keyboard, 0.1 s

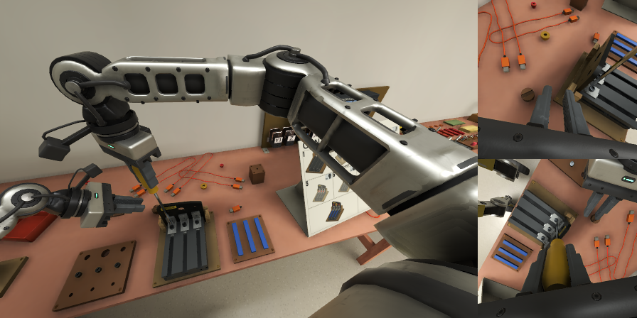R -208 267 246, 1 100 0, -89 1 46, 25. L -297 408 273, 58 70 42, 58 1 -81, 18. Base. Camera 539, 0 64 77, 100 0 0

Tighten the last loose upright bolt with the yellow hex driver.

R> d1 q12 x10
